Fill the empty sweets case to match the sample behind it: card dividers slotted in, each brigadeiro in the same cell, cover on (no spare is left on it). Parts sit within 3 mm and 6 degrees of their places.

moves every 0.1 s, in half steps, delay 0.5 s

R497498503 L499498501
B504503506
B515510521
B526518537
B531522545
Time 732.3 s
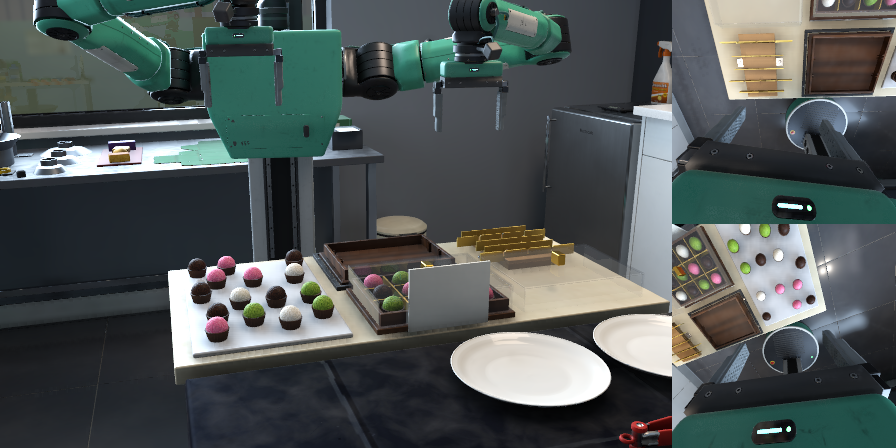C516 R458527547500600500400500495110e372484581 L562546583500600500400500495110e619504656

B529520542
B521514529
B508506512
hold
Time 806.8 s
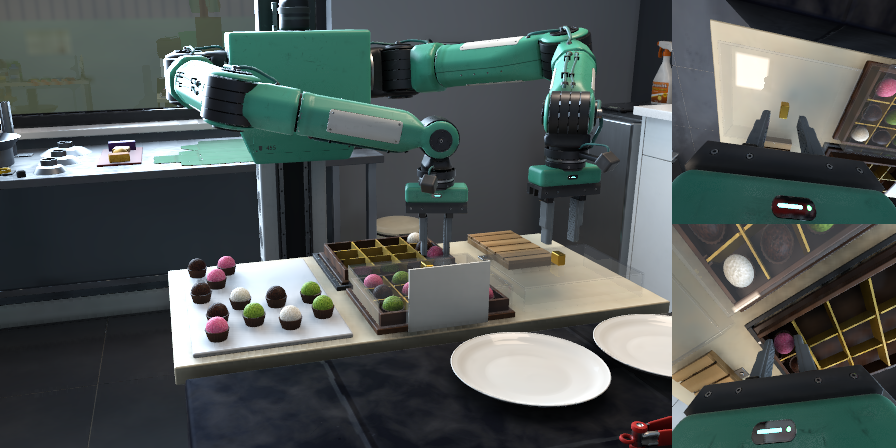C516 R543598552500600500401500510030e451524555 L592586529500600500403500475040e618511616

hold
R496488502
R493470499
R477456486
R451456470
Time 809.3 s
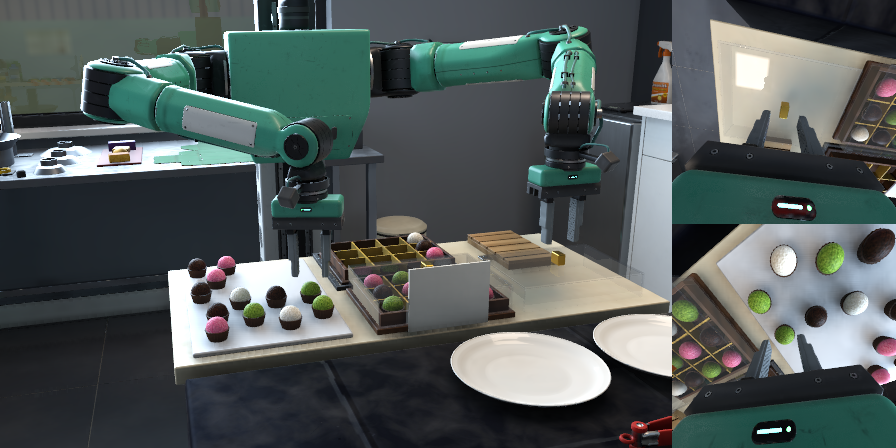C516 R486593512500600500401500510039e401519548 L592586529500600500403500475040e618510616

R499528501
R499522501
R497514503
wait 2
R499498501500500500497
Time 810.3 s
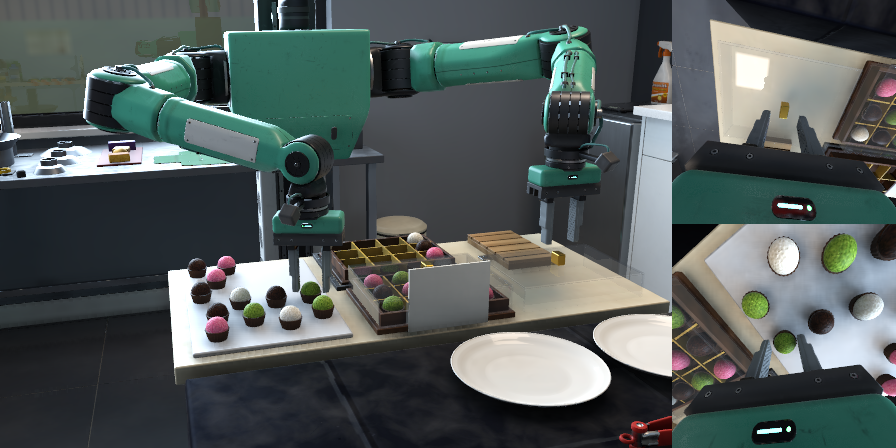C516 R486600512500600500401500510039e402523548 L592586529500600500403500475040e618510616

hold
R497494503
R499478504
R504458507
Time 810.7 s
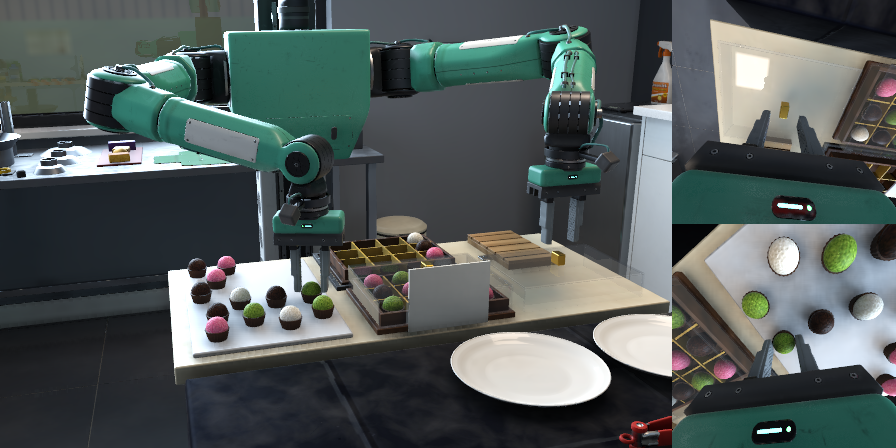C516 R486600512500600500401500510033e402523548 L592586529500600500403500475040e618510616

R520444525
R538442547
R553456564
R561474575
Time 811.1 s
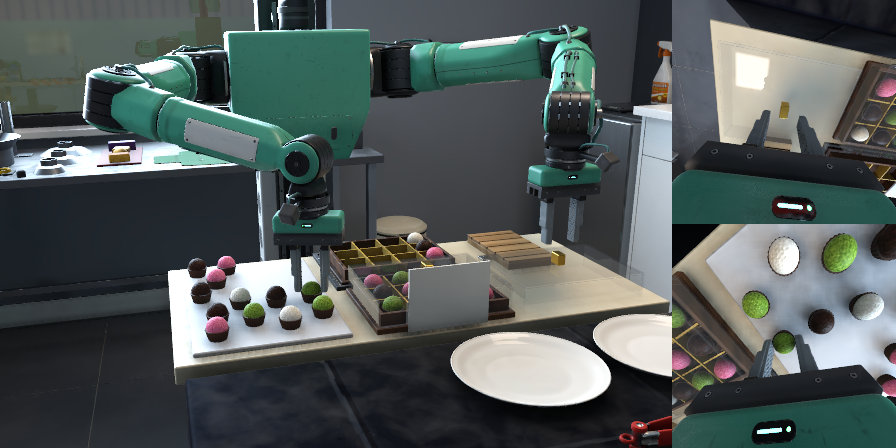C516 R486600513500600499401501510033e401523548 L592586529500600500403500475040e618510616

R566486579
R566492579e557490499
R566494579
R566494579
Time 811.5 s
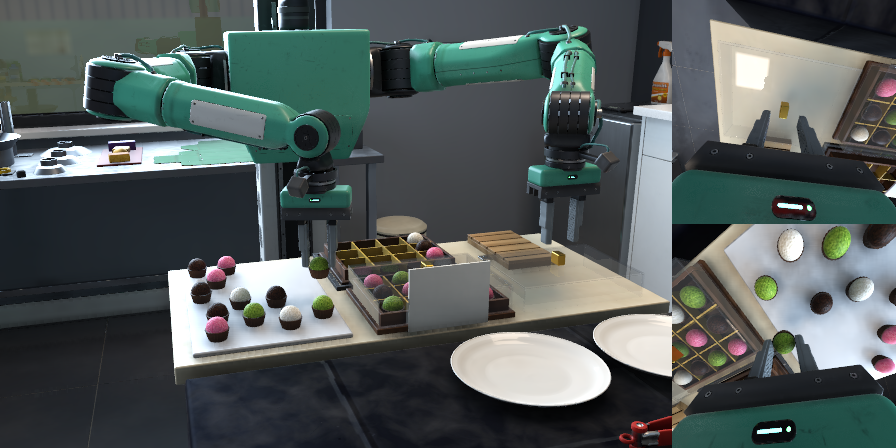C516 R491589518501600499401501510033e403517548 L592586529500600500403500475040e618510616

R564496575
R560498571
R547506558
R535514544501498499500
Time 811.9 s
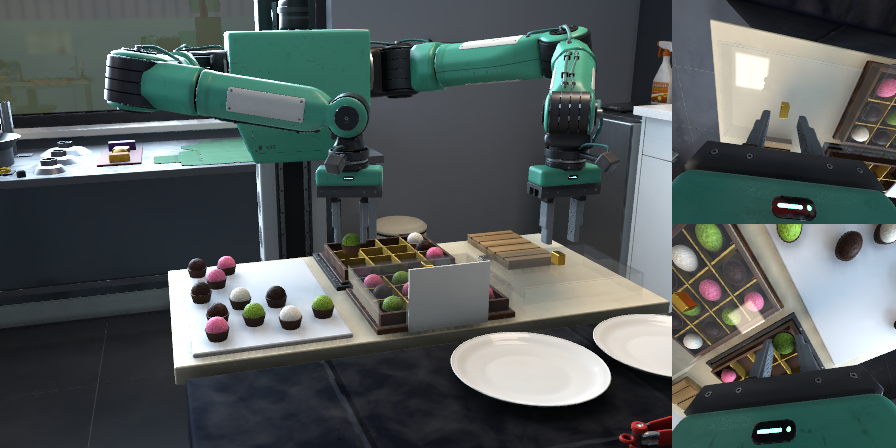C516 R505585535500600499401500510033e413514548 L592586529500600500403500475040e618510616

R525522532
R519526524
R513532518
R507536513
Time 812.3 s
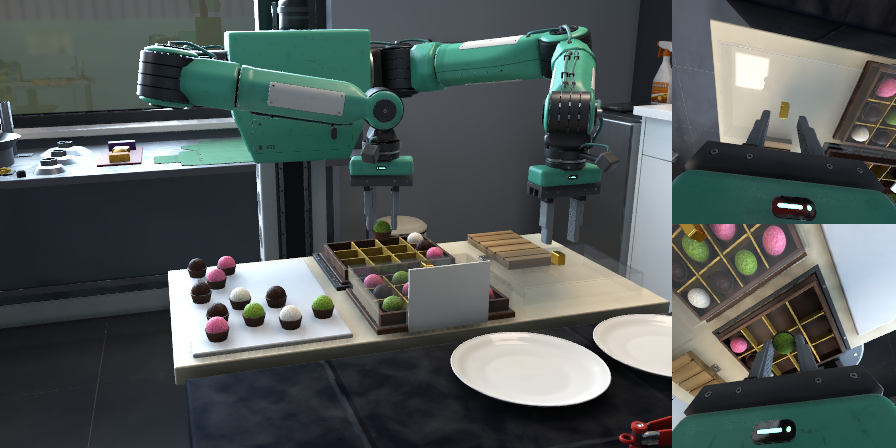C516 R520585552500600499401500510033e427514549 L592586529500600500403500475040e618510616

R502536507
R499528504
R499514501
R497504500
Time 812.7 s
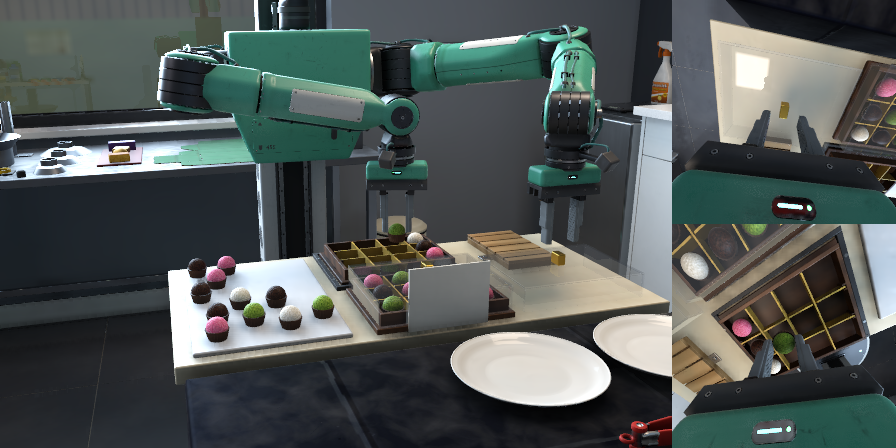C516 R526590559501600500400501510033e434517550 L592586529500600500403500475040e617510616

hold
R497498503
R497498503500502500506
hold
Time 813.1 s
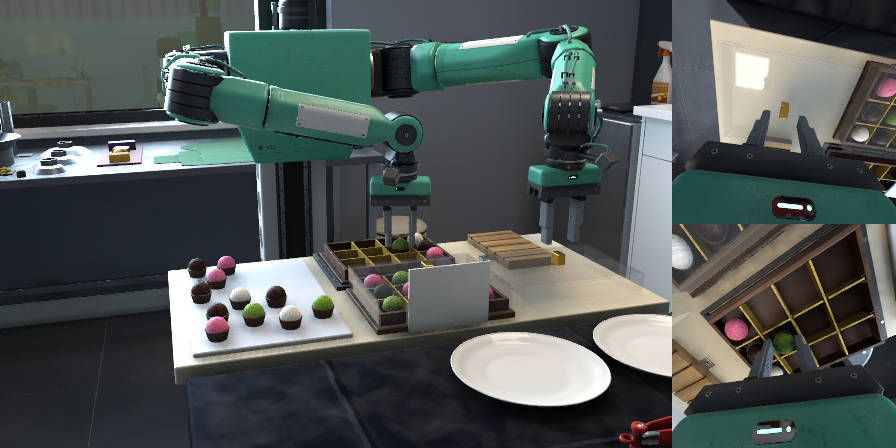C516 R527597561501600500400501509033e436521550 L592586529500600500403500475040e617510616

R499498501500500500500
hold
R497494500
R496480499
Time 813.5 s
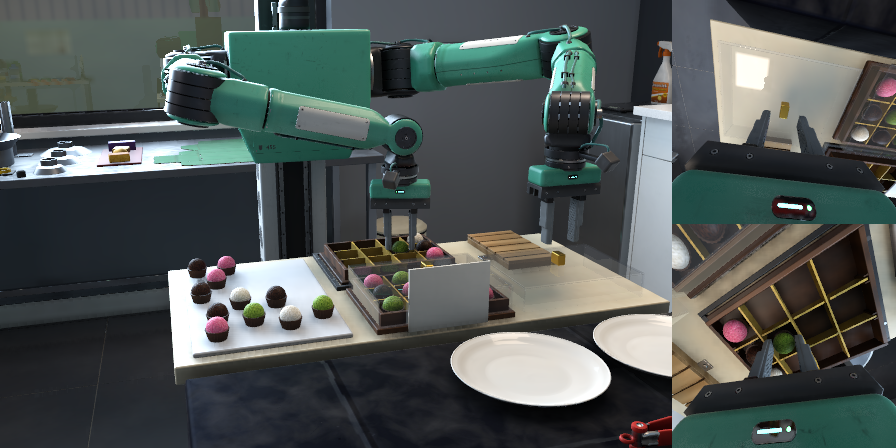C516 R527598561501600500400501509033e436522550 L592586529500600500403500475040e617510616

R490464493
R470456477
R451458459
R436474445
R429490438
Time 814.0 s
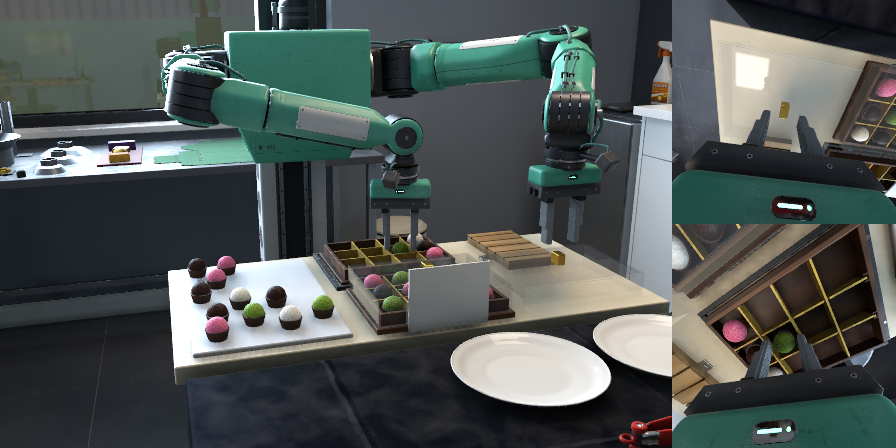C516 R527598561500600500401500510039e436521550 L592586529500600500403500475040e617510616

R426500435
R425504434e435496499
R426504435e442500500
R428502437e446504501
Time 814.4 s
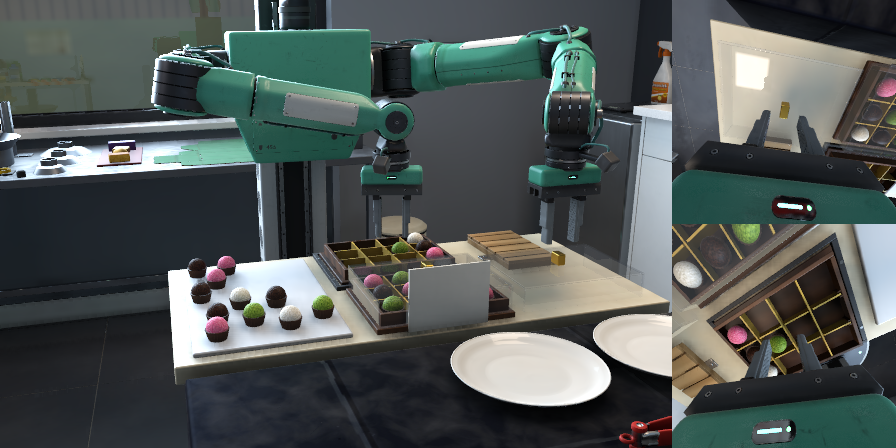C516 R522590556501600500401501510039e429517549 L592586529500600500403500475040e617510616

R426504435
R425504434
R426502435
R428502437
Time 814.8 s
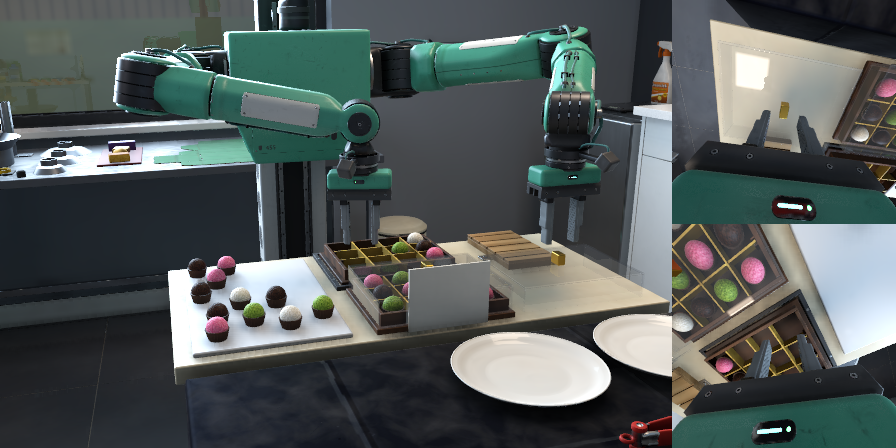C516 R508589543501600500401501510039e414516548 L592586529500600500403500475040e618510616

R432504441
R439506445
R457508461
R471508478
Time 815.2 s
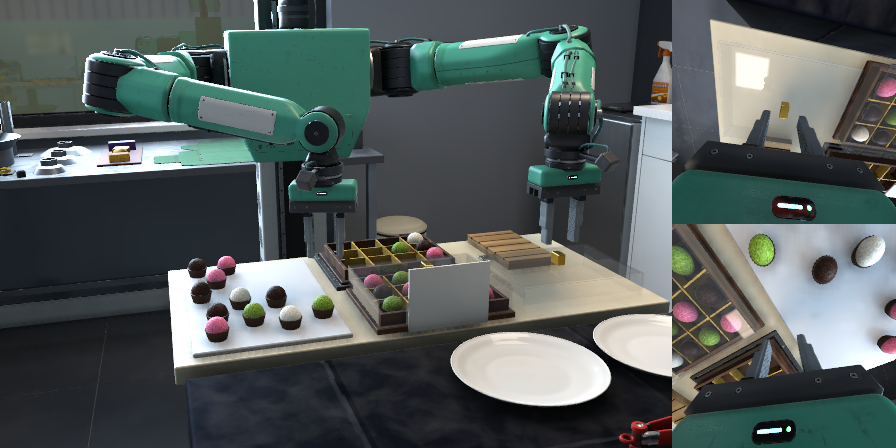C516 R490590526501600500401501510039e401516548 L592587529500600500403500475040e618510616

R487504490
R496500499
hold
hold
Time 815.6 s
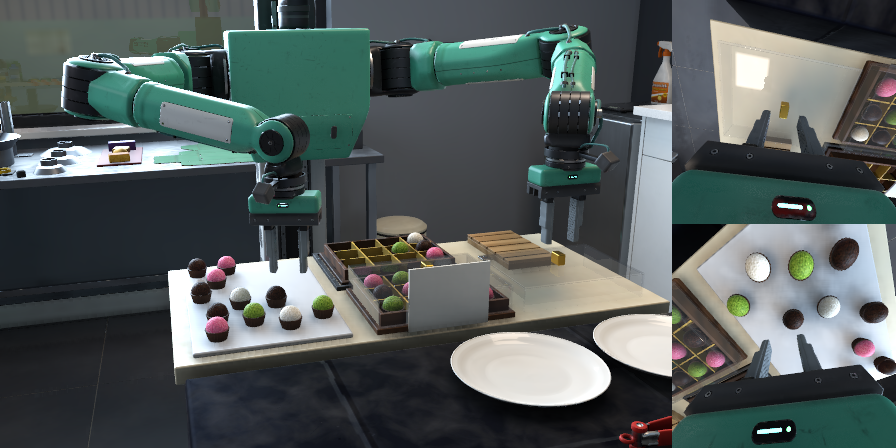C516 R476592512501600500401501510039e391518550 L592586529500600500403500475040e618510616

hold
R499512501
R500526503
R500530503
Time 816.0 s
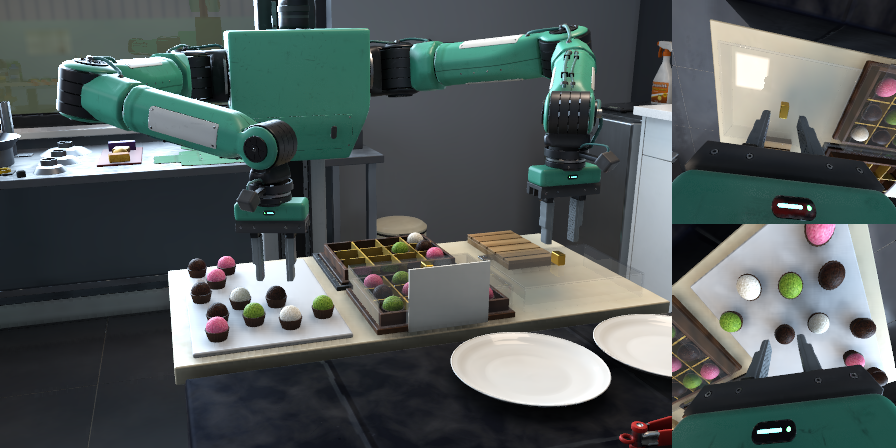C516 R472593508501600500401501510039e390519550 L592586529500600500403500475040e618510616

R499524501
R497514503
hold
R499498501
R499498501500500500497
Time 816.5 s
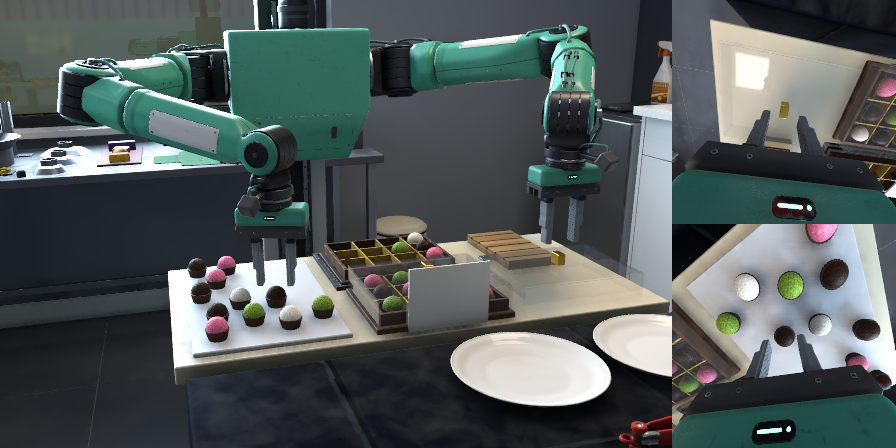C516 R472596508501600500401501510039e390521550 L592586529500600500403500475040e618510616

hold
R499498501500500500497
hold
R499498501500500500497
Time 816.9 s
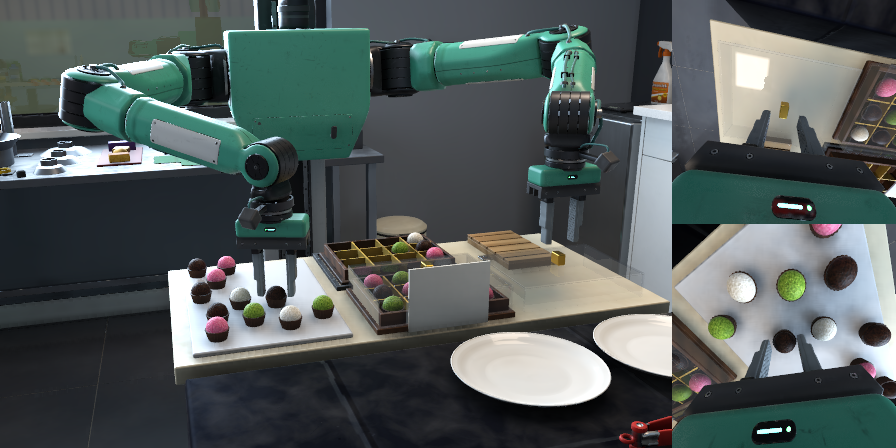C516 R472600509500600500401500510039e390522550 L592586529500600500403500475040e618510616

hold
R499496501
R500480503
R506460506
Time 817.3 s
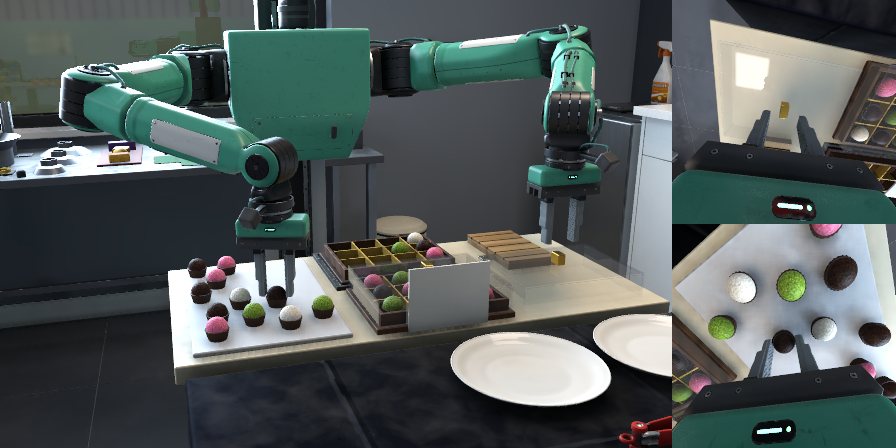C516 R472600508500600500401500510033e391522550 L592586529500600500403500475040e618510616

R524446518
R545444534
R566456546e542472493
R576474553
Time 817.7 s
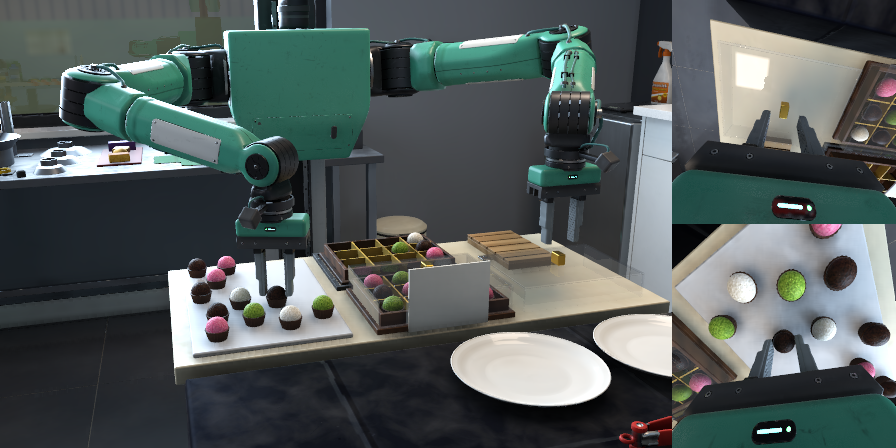C516 R472599508500600500401500510032e391522550 L592586529500600500403500475040e618510616

R581486555
R579490556
R581494557
R582494559
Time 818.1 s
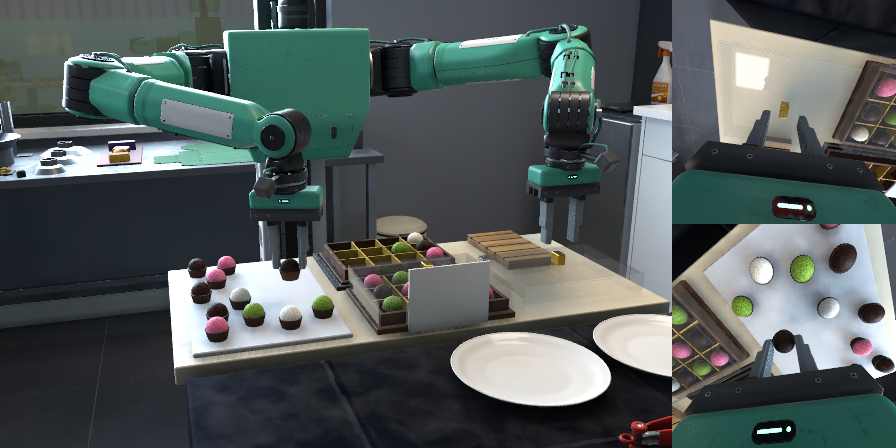C516 R480588513500600500401500510032e393517550 L592586529500600500403500475040e618510616

R581494557
R579494556
R576496553
R568500548
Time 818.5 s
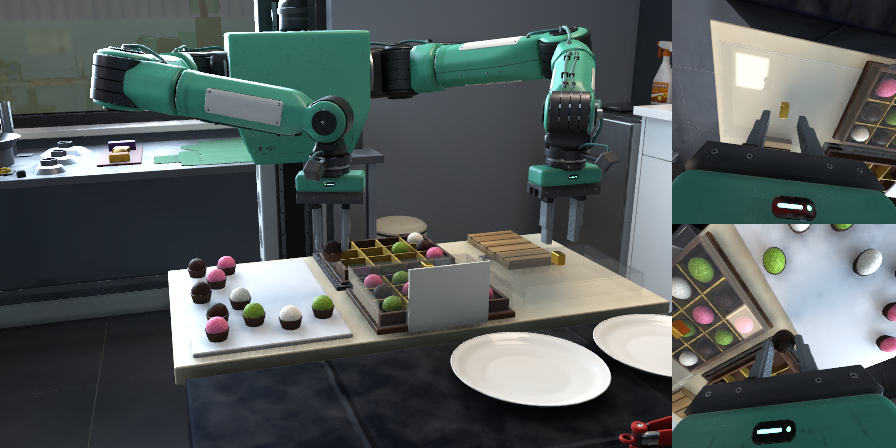C516 R498586526500600500401500510032e406514548 L592586529500600500403500475040e618510616

R552508538
R537514527
R529522522
R522528518
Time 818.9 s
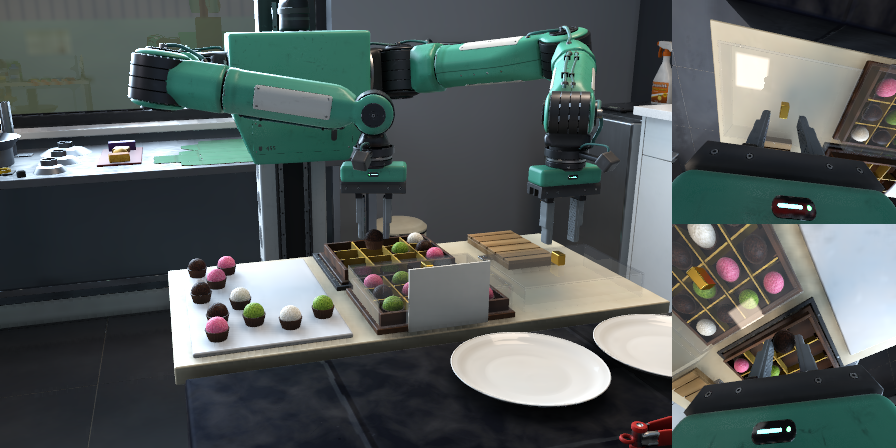C516 R516585539500600500401500510032e422514548 L592586529500600500403500475040e618510616

R514532514
R509534508
R503534506
R500528503
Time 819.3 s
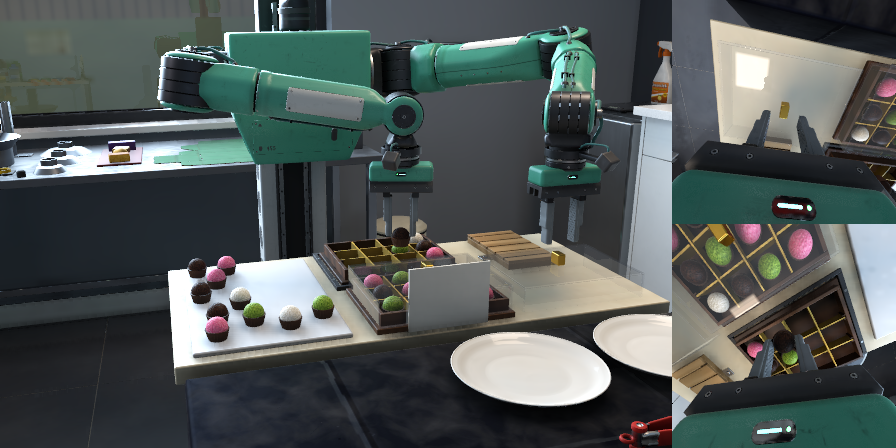C516 R527587546500600500401500510032e434516550 L592586529500600500403500475040e618510616

R499514501
hold
hold
R497498500500500500507
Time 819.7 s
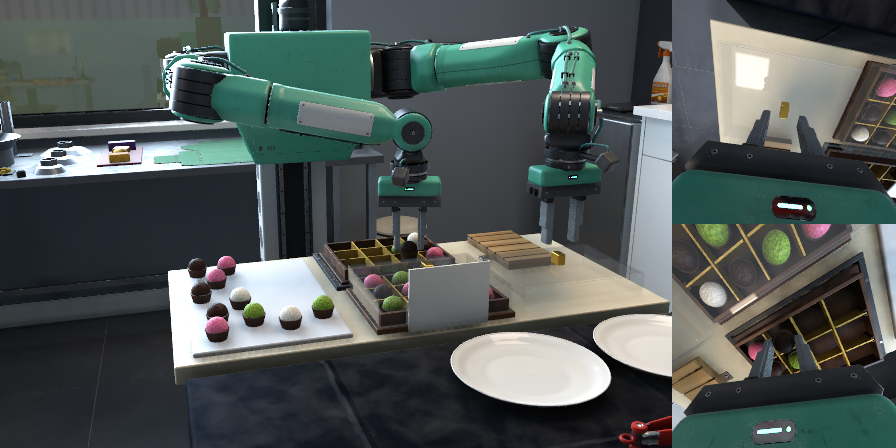C516 R530595549500600500401500510032e438520551 L592586529500600500403500475040e617510616

hold
hold
hold
R497494503
R493478502
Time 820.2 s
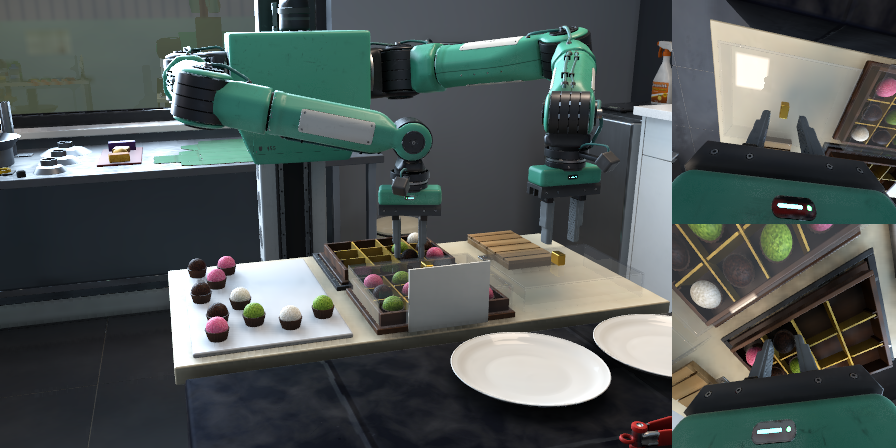C516 R531598549500600500401500510032e439523551 L592586529500600500403500475040e618510616

R482460502e484476496
R452456501e456468491
R419462501
R400478498
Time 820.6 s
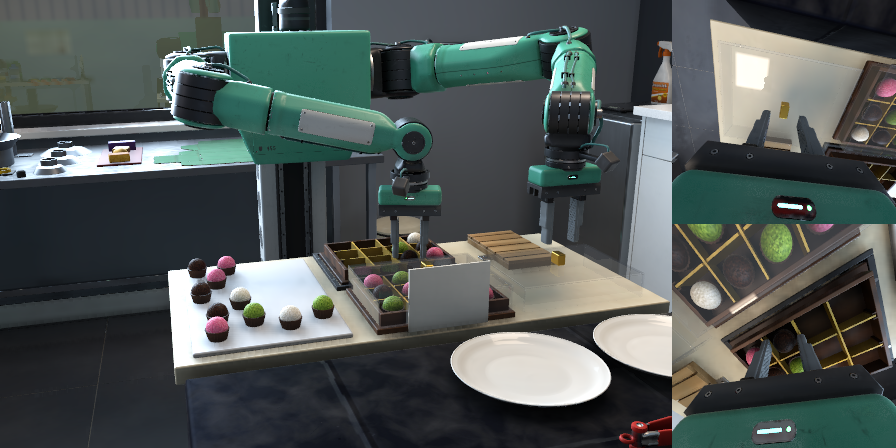C516 R531598549500600500401500510039e439523551 L592586529500600500403500475040e618510616

R392490497
R390500500500500500500
R392502500
R392502500
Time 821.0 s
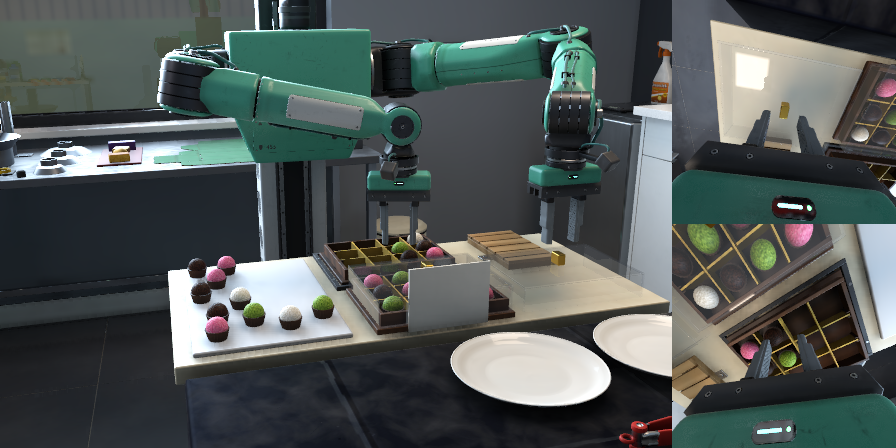C516 R523591549500600500401500510039e433517550 L592587529500600500403500475040e617510616

R390504500e396494517
R391504499e402494522
R391502499e397498529
R390502500e403502535
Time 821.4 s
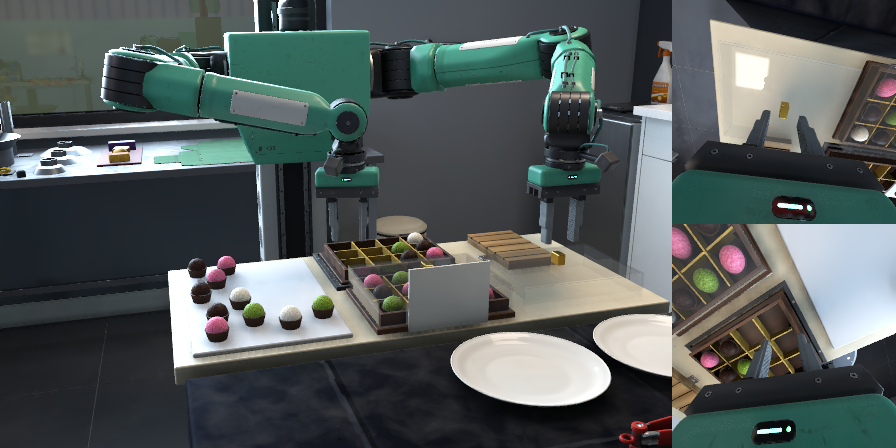C516 R500589548501600500401501510039e410515548 L592586529500600500403500475040e618510616

R392502500e403502541
R394502498e406502546
R394504498e409504552
R397504498e418504554
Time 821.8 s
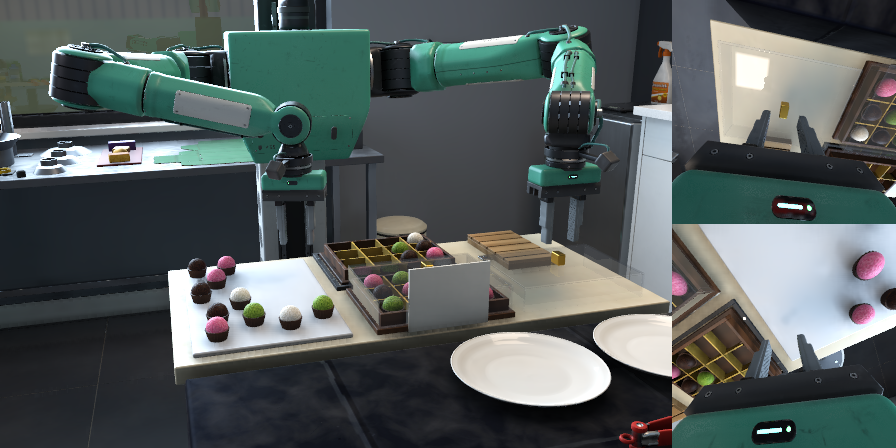C516 R476590547501600500401501510039e387513551 L592586529500600500403500475040e618510616

R407504500
R431508500
R458510501
R480504500
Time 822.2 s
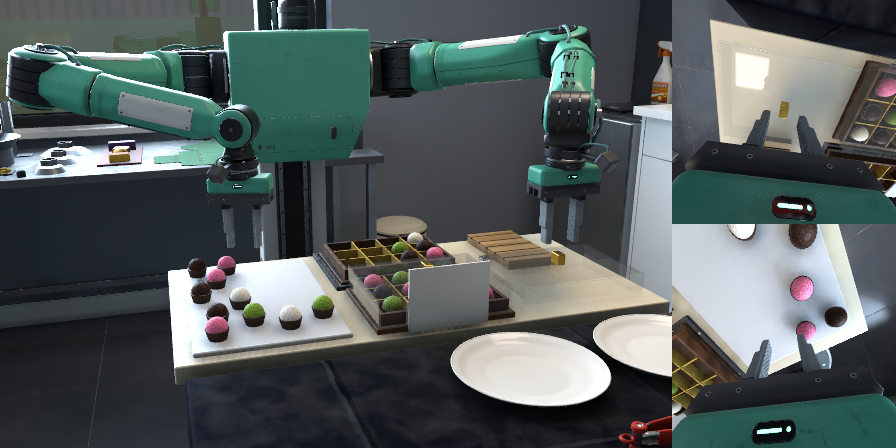C516 R452591546501600500401501510039e364514560 L592586529500600500403500475040e618510616

hold
hold
hold
hold
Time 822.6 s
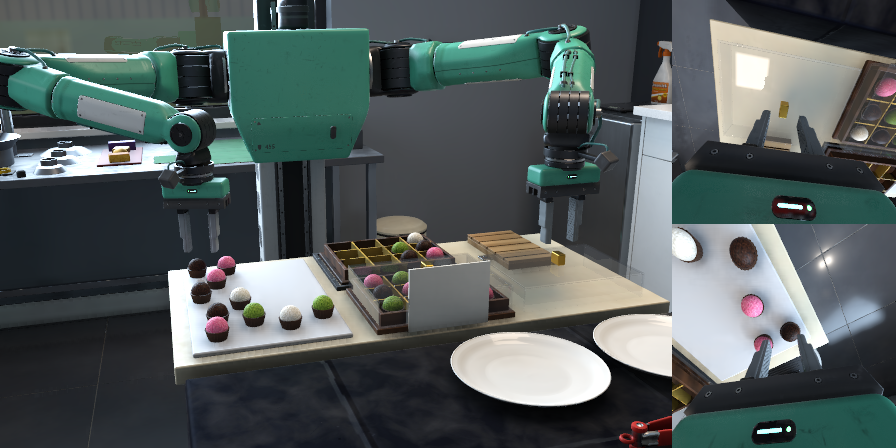C516 R435592545501600500401501510039e348515572 L591586529500600500403500475040e617510616

hold
hold
R501500501
hold
hold
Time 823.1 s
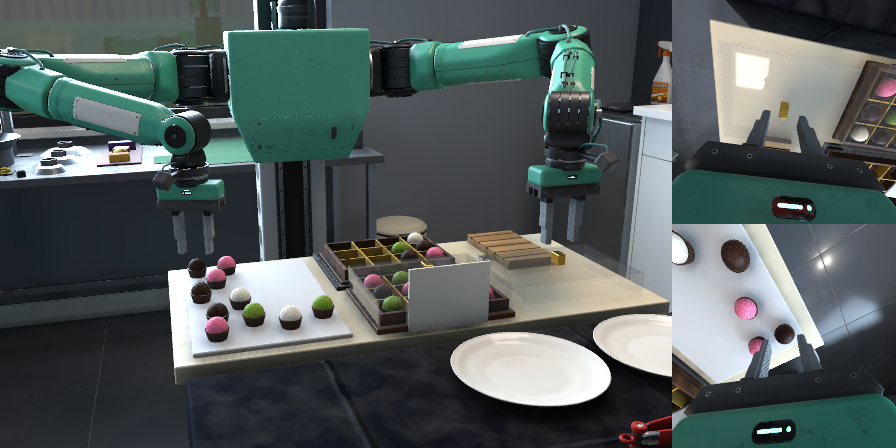C516 R433593545500600500401500510039e346515574 L592586529500600500403500475040e617510616

hold
R500512503
R500526503
R499530501
R499524501
R500512503
R500504503
